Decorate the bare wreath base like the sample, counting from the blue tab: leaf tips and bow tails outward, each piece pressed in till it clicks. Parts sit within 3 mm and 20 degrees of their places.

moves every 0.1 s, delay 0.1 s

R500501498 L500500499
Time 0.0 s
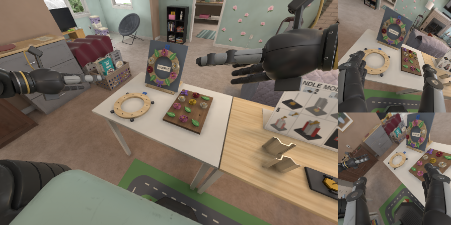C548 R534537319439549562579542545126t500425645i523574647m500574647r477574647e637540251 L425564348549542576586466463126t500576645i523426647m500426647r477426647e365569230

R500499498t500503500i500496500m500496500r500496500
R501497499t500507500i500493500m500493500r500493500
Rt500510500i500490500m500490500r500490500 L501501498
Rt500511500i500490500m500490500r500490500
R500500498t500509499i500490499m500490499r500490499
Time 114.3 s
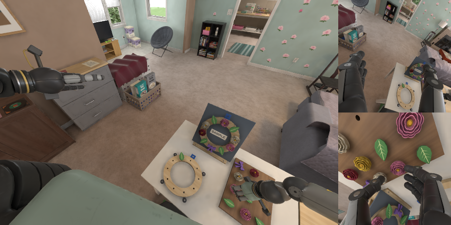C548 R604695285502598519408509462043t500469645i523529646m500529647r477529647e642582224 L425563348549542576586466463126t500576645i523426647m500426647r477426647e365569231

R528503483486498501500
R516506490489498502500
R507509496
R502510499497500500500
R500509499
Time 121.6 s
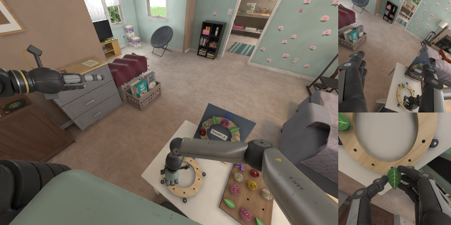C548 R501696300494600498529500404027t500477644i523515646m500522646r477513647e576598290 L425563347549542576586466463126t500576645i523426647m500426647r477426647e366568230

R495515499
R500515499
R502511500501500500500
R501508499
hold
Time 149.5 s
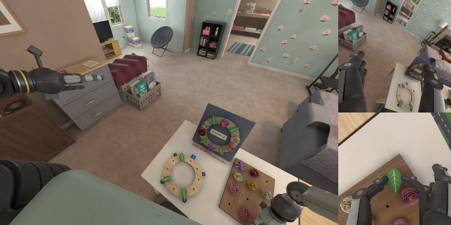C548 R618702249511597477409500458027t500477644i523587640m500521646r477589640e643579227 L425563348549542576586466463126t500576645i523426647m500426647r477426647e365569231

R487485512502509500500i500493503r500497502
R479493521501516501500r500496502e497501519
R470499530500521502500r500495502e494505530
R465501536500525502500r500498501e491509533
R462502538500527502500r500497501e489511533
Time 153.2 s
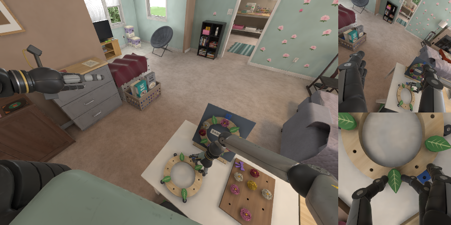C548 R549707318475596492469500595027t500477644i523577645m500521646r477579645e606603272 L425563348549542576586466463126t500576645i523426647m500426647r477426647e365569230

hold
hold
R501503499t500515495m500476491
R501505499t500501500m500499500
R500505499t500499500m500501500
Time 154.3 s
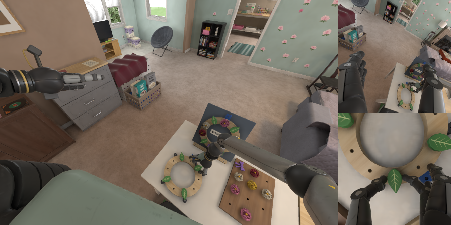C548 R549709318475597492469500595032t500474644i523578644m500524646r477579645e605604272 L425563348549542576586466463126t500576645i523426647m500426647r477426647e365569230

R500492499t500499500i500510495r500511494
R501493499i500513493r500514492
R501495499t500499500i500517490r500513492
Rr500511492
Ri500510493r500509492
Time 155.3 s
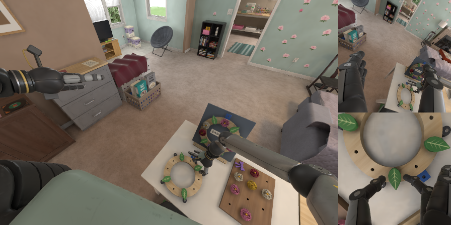C548 R549705318475597492469500595038t500471644i523601631m500527647r477602629e607602272 L425563348549542576586466463126t500576645i523426647m500426647r477426647e365569230

Rt500510500m500490500
Rt500511500m500489500
Rt500510500m500495500
Rt500504501m500495500
Rt500504500
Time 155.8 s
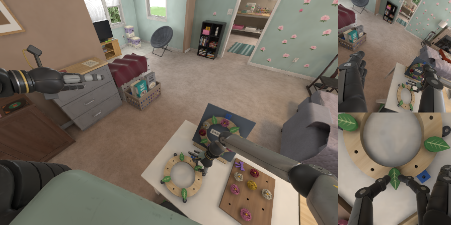C548 R549705318475597492469500595014t500483645i523600631m500515647r477602629e607602272 L425563348549542576586466463126t500576645i523426647m500426647r477426647e365569230

Rt500502499i500502498m500494498
Rt500509497i500499500m500485494r500496503
R501500499t500500501i500502498m500499500r500500499
Rt500504499i500502498m500495499r500499501
Rt500498501m500507503r500503498
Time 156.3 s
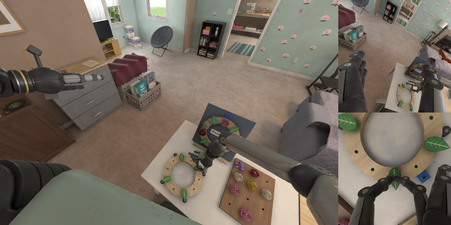C548 R549705318475597492469500595001t500488644i523598633m500506644r477600631e607602272 L425563348549542576586466463126t500576645i523426647m500426647r477426647e365569230

Ri500504496
hold
R500502499
R501506499
R503510498i500506494
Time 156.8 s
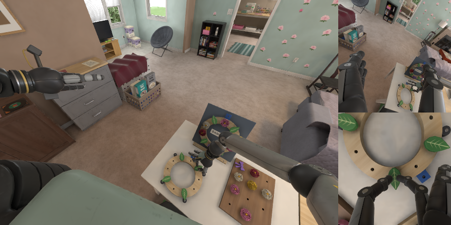C548 R549705318475597492469500595007t500487644i523598633m500511646r477603629e607602272 L425563348549542576586466463126t500576645i523426647m500426647r477426647e365569230

R503512498
R503516498
R502516498t500499501i500504497
Rt500503500i500502498m500495499r500499501
R502511498t500507498i500499501m500488495r500496504
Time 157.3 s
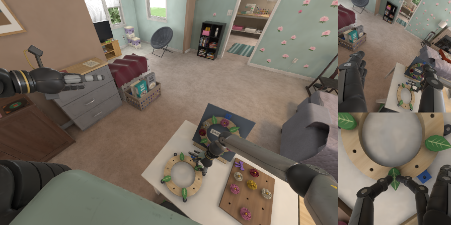C548 R550707320475596492469500595005t500487643i523600631m500510645r477603629e606603274 L425563348549542577586466463126t500576645i523426647m500426647r477426647e366569232

R502505497t500512495i500495504m500480490r500493506e503498500
R502499499t500511496i500494505m500482491r500493506
R501494499501500500500t500495504i500503497m500508504r500503497
R500494498t500495503
Ri500506495r500504497
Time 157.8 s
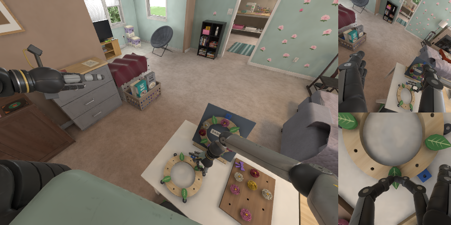C548 R550705318475597492469500595000t500490643i523598633m500506645r477598633e607602272 L425563348549542576586466463126t500576645i523426647m500426647r477426647e365568230

R500500498r500504496
hold
R500500499t500498500m500502500
R501495499t500495500m500506500
R501488499t500491500m500509500
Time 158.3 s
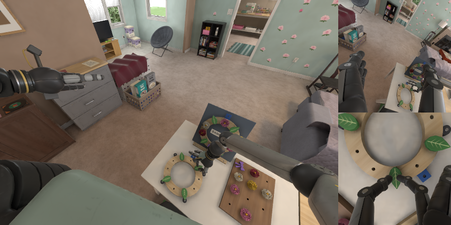C548 R550705318475597492469500595009t500486645i523603629m500512647r477602629e608602272 L425563348549542576586466463126t500576645i523426647m500426647r477426647e365569230

R501481499t500489500m500511500
R501476499t500488500m500511500
R503476498501503501500t500488500m500512500
R506481495500506503500t500487500m500512500
R512490491499512505500t500488500m500512500
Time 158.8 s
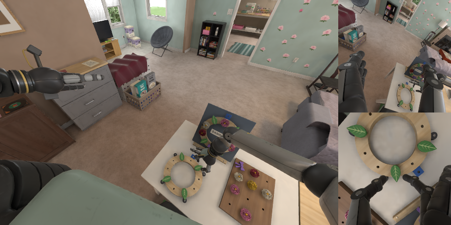C548 R551693317474596494472499596039t500471645i523603629m500528647r477602629e613597271 L425563348549542576586466463126t500576645i523426647m500426647r477426647e365569230

R518497488499518506500m500508500
R523501484500523507500
R525501482502526508500e531499452
R526501481503527509500
R525501482503527509500
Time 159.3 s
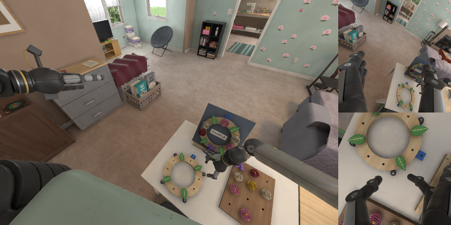C548 R561691311462592507511497599058t500462645i523603629m500537647r477602629e626598252 L425563348549542576586466463126t500576645i523426647m500426647r477426647e365569230

R526502481504527508500
R525502482505527508500
R524502482506527507500
R525501482507527506500
R525501481508527506500
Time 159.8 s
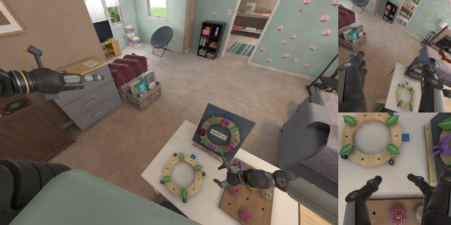C548 R575692302460585535559495581058t500461645i523603629m500537647r477602629e637595223 L425563348549542576586466463126t500576645i523426647m500426647r477426647e365569230

R524502481509526505500
R523503481509527504500
R523502483509527503500
R523502483509526502500e499494479
R522502483509526502500
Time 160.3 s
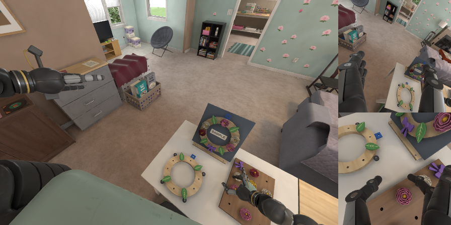C548 R589692294479575563591491542058t500461645i523603629m500537647r477602629e639590203 L425563348549542576586466463126t500576645i523426647m500426647r477426647e365569231

R521502484509525501500
R518504486508521500500
R512508490506515499500
R507512494503509499500
R503515497501505499500
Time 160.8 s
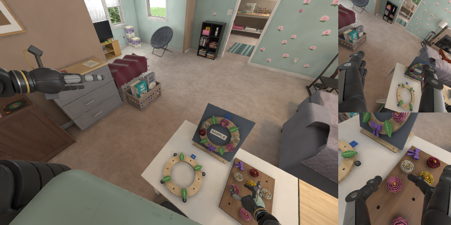C548 R599693287503566575599489505058t500461645i523603629m500537647r477602629e636593196 L425563348549542576586466463126t500576645i523426647m500426647r477426647e365569231

R501516500
R499514500501500500500
R499510499
R499507499
R500504500
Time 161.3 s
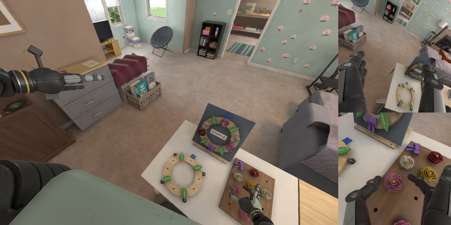C548 R599700287506565576599489502058t500461645i523603629m500537647r477602629e633599196 L425563348549542576586466463126t500576645i523426647m500426647r477426647e365569231

hold
hold
R500501499
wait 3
R500510498
R500518498
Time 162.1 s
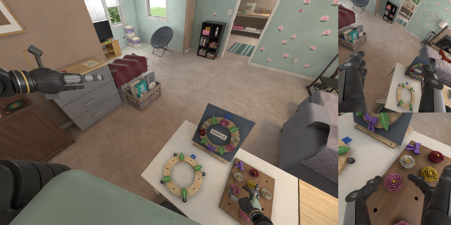C548 R599700287506565576599489502058t500461645i523603629m500537647r477602629e633599196 L425563348549542576586466463126t500576645i523426647m500426647r477426647e365569231

R500518498
R500514499
R500511499
R500508499
R500505499
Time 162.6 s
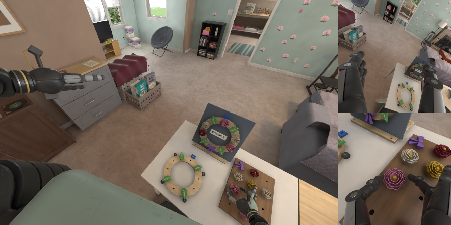C548 R599708286506565576599489502058t500461645i523603629m500537647r477602629e630604197 L425563348549542576586466463126t500576645i523426647m500426647r477426647e365569231

hold
hold
Rt500503500m500496500
Rt500507500m500493500
Rt500510500m500490500
Rt500512500m500489500
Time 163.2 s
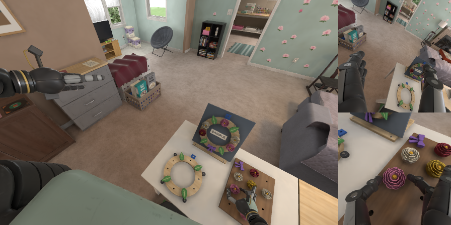C548 R599709286506565576599489502054t500463645i523603629m500535647r477602629e630605197 L425563348549542576586466463126t500576645i523426647m500426647r477426647e365569231

Rt500504500m500494499
Rt500514496i500497502m500476492r500497503
Rt500526491i500495505m500459481r500495504
Rt500533486i500494505m500453474r500494505
Ri500494505m500454476r500494505
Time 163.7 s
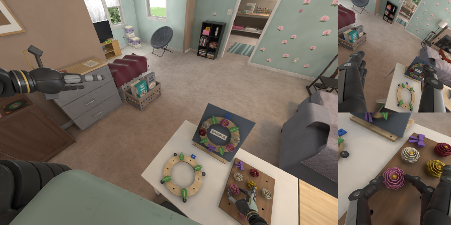C548 R599709286506565576599489502042t500468645i523600631m500528646r477600631e630605197 L425563348549542576586466463126t500576645i523426647m500426647r477426647e365569231

Rt500534486i500494505m500453476r500494505
R500497499i500493505r500493505
R500492499i500493505m500453475r500493504e507491501
R500485500r500493504
R501477500i500496503r500493504
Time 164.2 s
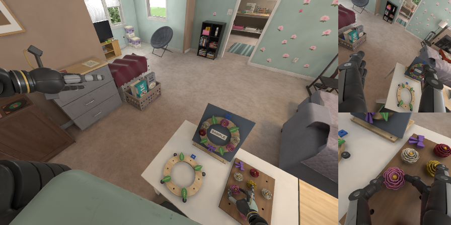C548 R599707286506565576599489502041t500469644i523591639m500528646r477590638e631604198 L425563348549542576586466463126t500576645i523426647m500426647r477426647e365569231

R498475499500499500500r500493504
R493478499500498500500i500499500r500493504
R483485500500495500500i500501499r500493503
R470493501500491500500
R459499501500487500500
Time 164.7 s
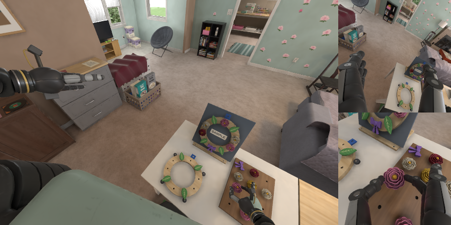C548 R595695286503565576599489506041t500469644i523585642m500528646r477581644e634596196 L425563348549542576586466463126t500576645i523426647m500426647r477426647e365568231

R452501501500485500500
R448501501500483500500
R448500501501483500500e496511511
R447500501501483501500
R447501502500483501500
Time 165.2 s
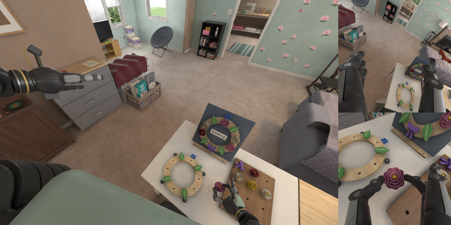C548 R570695287482565574594488533041t500469644i523584643m500528646r477578645e632602199 L425563348549542576586466463126t500576645i523426647m500426647r477426647e365568231

R450501501500484500500
R456501501500486500500
R464504501500488500500
R478509500500492500500
R488513499500496501500
